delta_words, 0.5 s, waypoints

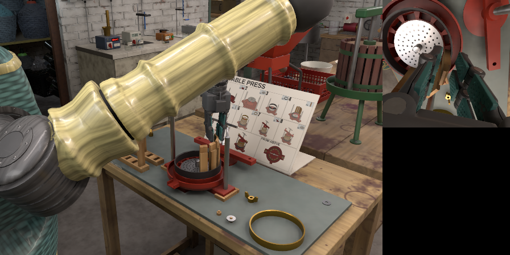R 77 481 1084, -1 100 1, 96 1 27, 23. Base. Camera 652, 0 39 92, 100 0 0

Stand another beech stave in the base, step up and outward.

R left 33 up 64 away 33 cw 14 B500500500
